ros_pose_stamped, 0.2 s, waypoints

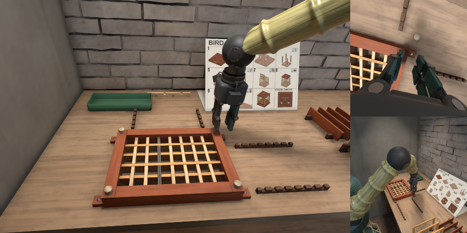R 658 -124 80, 0 0 -100, -13 -99 0, 32. Camera 190 153 450, 80 -20 -57, -21 -98 4
pose: {position: {x: 0.6576, y: -0.1240, z: 0.0797}, orientation: {x: -0.998, y: 0.066, z: -0.001, w: 0.001}}
gripper: {position: 0.0322}

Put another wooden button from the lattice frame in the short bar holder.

pose: {position: {x: 0.6040, y: -0.1123, z: 0.0795}, orientation: {x: -0.998, y: 0.066, z: 0.001, w: 0.001}}
